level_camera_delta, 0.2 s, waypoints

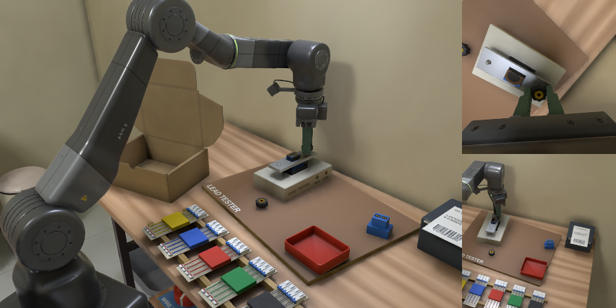R 169 475 1014, 0 100 0, 25 0 97, 25. Camera 573, -2 43 90, 100 5 0

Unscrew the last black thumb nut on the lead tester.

R500500500500475500515
